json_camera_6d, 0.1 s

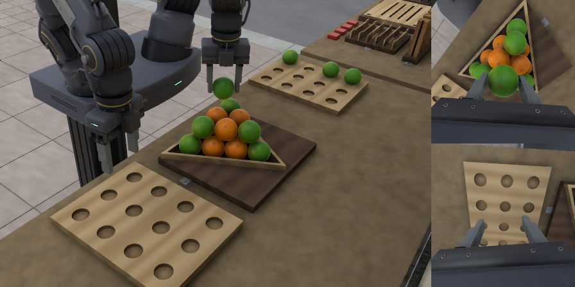R -189 25 866, -4 81 58, 48 -50 72, 70. L 20 -140 1076, -3 81 59, 100 -1 6, 56. Base. Camera 701, 3 -81 -58
{"right": {"position": [-0.189, 0.025, 0.866], "rotation": [-0.876, -0.308, 0.371, 0.480, -0.498, 0.722], "gripper": 0.070}, "left": {"position": [0.020, -0.140, 1.076], "rotation": [-0.056, -0.592, 0.804, 0.998, -0.009, 0.062], "gripper": 0.056}, "base": [0.000, 0.000, 0.000]}

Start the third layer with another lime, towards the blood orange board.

{"right": {"position": [-0.189, 0.026, 0.865], "rotation": [-0.876, -0.308, 0.370, 0.480, -0.497, 0.722], "gripper": 0.069}, "left": {"position": [0.004, -0.122, 1.062], "rotation": [-0.056, -0.589, 0.807, 0.998, -0.008, 0.064], "gripper": 0.053}, "base": [0.000, 0.000, 0.000]}
